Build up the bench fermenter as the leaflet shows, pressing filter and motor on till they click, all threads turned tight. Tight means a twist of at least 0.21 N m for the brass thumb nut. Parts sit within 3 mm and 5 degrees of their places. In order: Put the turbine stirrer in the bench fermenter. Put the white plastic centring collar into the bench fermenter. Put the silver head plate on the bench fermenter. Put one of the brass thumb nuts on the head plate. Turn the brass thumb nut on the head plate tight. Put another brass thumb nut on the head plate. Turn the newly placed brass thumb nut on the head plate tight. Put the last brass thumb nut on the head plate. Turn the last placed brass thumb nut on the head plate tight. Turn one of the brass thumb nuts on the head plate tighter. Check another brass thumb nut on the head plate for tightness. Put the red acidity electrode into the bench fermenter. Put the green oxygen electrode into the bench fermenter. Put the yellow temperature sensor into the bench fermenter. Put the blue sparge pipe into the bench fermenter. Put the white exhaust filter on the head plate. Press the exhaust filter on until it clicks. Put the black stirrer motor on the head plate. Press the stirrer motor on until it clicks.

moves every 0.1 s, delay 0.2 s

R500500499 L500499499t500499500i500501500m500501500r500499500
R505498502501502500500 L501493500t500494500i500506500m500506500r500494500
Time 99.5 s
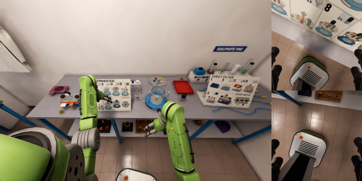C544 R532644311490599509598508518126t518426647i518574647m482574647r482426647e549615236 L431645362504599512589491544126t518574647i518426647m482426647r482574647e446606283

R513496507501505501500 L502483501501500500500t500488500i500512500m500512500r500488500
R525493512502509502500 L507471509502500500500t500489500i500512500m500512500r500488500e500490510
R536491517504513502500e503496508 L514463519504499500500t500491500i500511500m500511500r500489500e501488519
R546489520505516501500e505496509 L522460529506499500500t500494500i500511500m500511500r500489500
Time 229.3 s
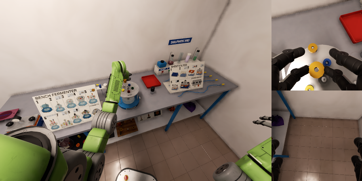C544 R669610294553582523539500408126t518426647i518574647m482574647r482426647e584608249 L475617411502577564600500497041t518529647i518471647m482481646r482519646e461601301

B485512500
B490508500
hold
hold
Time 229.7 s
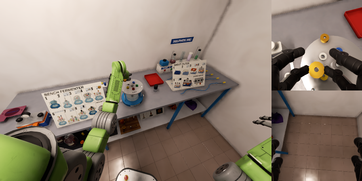C544 R669610294553582523539500408126t518426647i518574647m482574647r482426647e585608251 L475617411502577564600500497041t518529647i518471647m482481646r482519646e462601303

hold
hold
hold
hold
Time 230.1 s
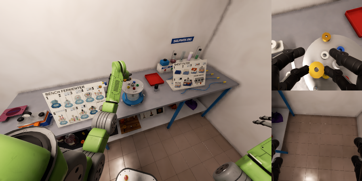C544 R669610294553582523539500408126t518426647i518574647m482574647r482426647e584608250 L474617411502577564600500497041t518529647i518471647m482481646r482519646e461601302

hold
hold
hold
hold
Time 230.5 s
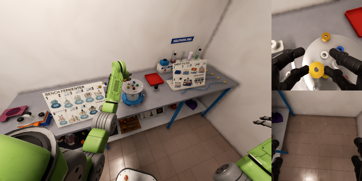C544 R669610293553582523539500408126t518426647i518574647m482574647r482426647e584608250 L474617411502577564600500497041t518529647i518471647m482481646r482519646e461601302

hold
hold
hold
hold
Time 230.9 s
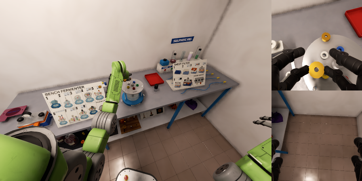C544 R669610293553582523539500408126t518426647i518574647m482574647r482426647e584608250 L474617411502577564600500497041t518529647i518471647m482481646r482519646e461601302

hold
hold
L498500493
L497502487
L496506480
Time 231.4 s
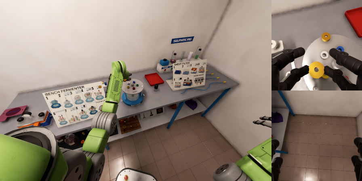C544 R669610293553582523539500408126t518426647i518574647m482574647r482426647e584608250 L474617411502577564600500497041t518529647i518471647m482481646r482519646e461601302

L496509477
L497514479
L498517485
L498517492
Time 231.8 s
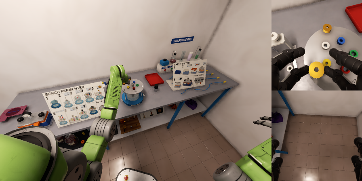C544 R669610293553582523539500408126t518426647i518574647m482574647r482426647e584608250 L473621402502577564600500497041t518529647i518471647m482481646r482519646e460607293

L499514497
L499508499
L499503499
hold
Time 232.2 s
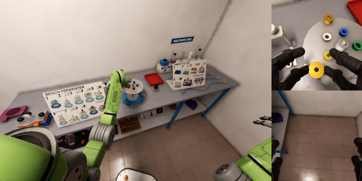C544 R669610294553582523539500408126t518426647i518574647m482574647r482426647e584608250 L473627400502577564600500497041t518529647i518471647m482481646r482519646e460610291

hold
L498502499
L498506499
L499508499
L499507499
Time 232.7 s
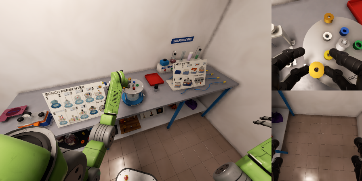C544 R669610294553582523539500408126t518426647i518574647m482574647r482426647e584608250 L473628400502577564600500497041t518529647i518471647m482481646r482519646e459611290

L499506499
L499506499
L499506499
L499506499
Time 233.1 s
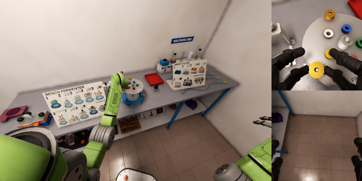C544 R669610294553582523539500408126t518426647i518574647m482574647r482426647e584608250 L473631400502577564600500497041t518529647i518471647m482481646r482520646e459612289

L499503499
L499501499501501500500
hold
L498500499500500500500
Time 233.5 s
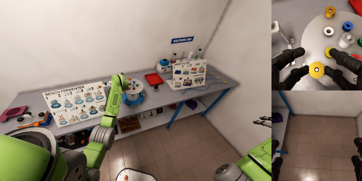C544 R669610294553582523539500408126t518426647i518574647m482574647r482426647e584608250 L473633400502577564600500497041t518529647i518471647m482481646r482520646e459613289

Lt500497500i500503500m500499500r500501500
Lt500498500m500503500r500498500
L498500499498500500500t500494498i500509498m500509497r500491497
L498501499487500501500t500498500i500502500m500495500r500504500
